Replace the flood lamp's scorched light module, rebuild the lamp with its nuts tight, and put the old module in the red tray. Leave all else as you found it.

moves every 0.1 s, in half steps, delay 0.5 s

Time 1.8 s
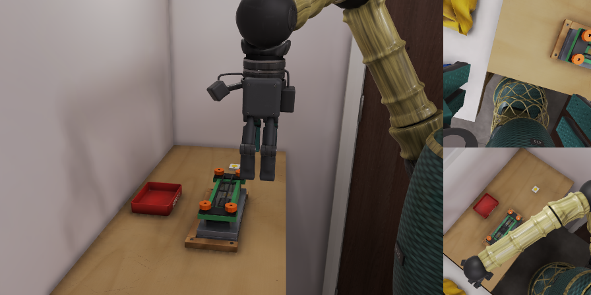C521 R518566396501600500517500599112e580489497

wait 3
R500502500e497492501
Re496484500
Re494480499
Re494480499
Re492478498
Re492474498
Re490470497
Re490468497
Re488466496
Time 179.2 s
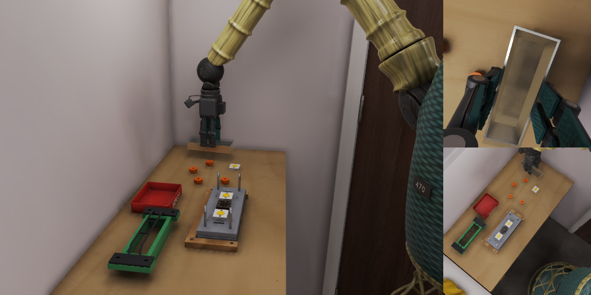C521 R495610560501600499524501597050e565458526

hold
hold
hold
R501500498500500500511
hold
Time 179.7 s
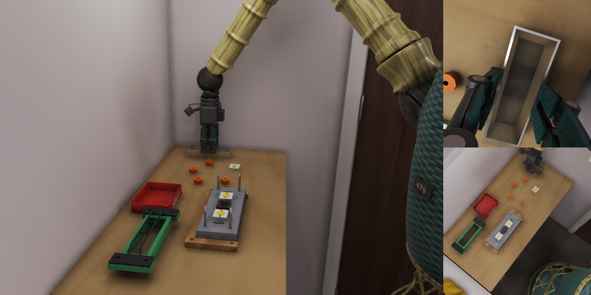C521 R495617565500600500517500599050e562464534

hold
hold
R501488498
R500472500
R500458491500502500500
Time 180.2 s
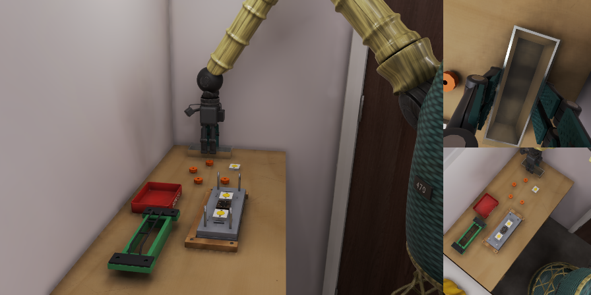C521 R495618565501600500517500599058e562464534

R502450479500508500500
R506458455500518500497
R507470429500528500500
R509482407500536500497
R510484396500542500500
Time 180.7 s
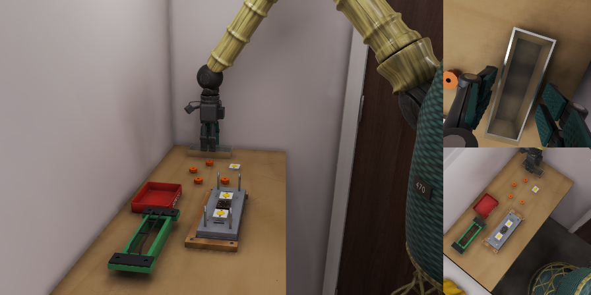C521 R495613565500600500517500598061e564462533

R512484393500544500500
R513484391498544499500
R512486388498544499497
R511486390498544499500
R511486390498544499500
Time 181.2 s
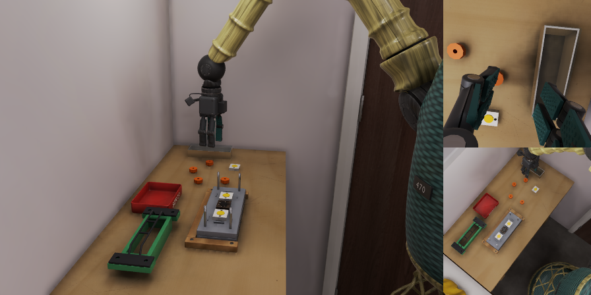C521 R496606548500600500540500592057e565454519

R513484391498544499500
R513484391498544499497
R511484390498544499500
R511486390498544499500
R511486390499544502500
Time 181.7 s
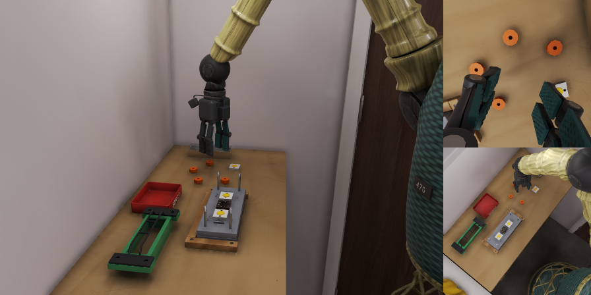C521 R499602519500600500574500568054e563447490

R511492390497544501500
R511502390498544499500e525508416
R511516395498542499497e517504452
R510530401497540501500e504502484
R508534418497534501500e493504501
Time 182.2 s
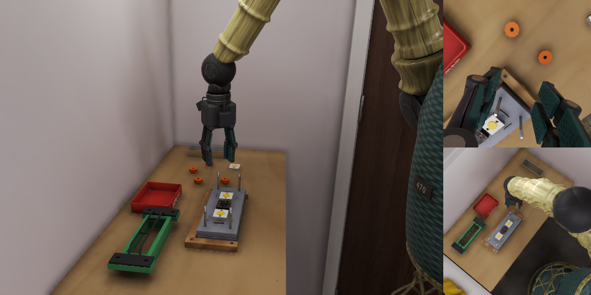C521 R502598487500600500596500528051e568445452

R505528439498524499500e488504510
R502516462498514499500e491502513
Re494498511
R499500497
hold
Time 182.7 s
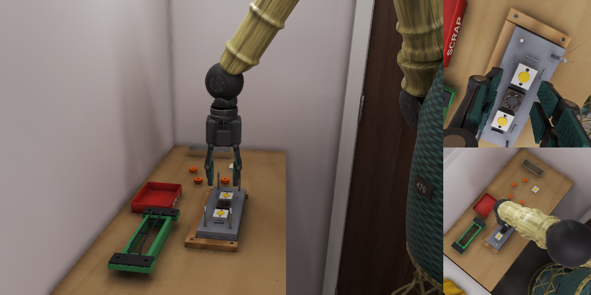C521 R505603460500600500600500490048e572447438

hold
hold
hold
hold
hold
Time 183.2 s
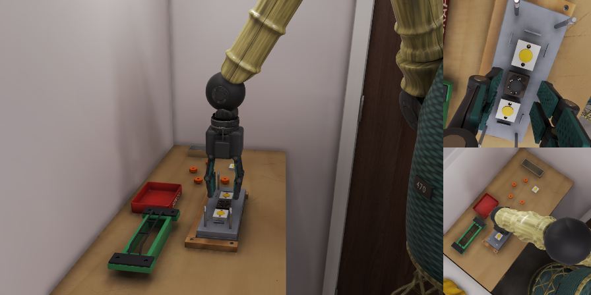C521 R505605456501600500599499484048e570447439

R499516497
R499532497499502502500
R498536499
R499528502
R500514500
R501504498500500500479
hold
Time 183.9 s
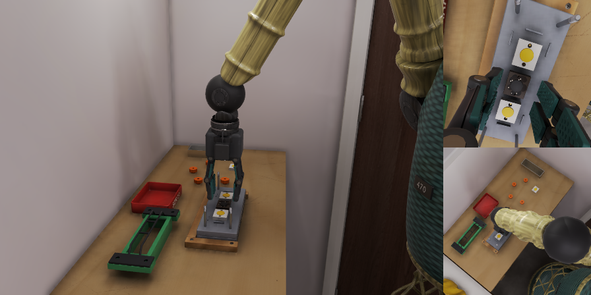C521 R505608455500600500599500484048e567448440

hold
hold
hold
R500500500500500500493
R500500500500500500504
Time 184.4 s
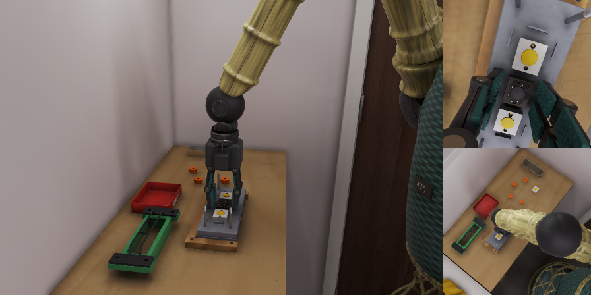C521 R505612455500600499599500483032e564450441

hold
hold
hold
hold
R500486500
R501470498
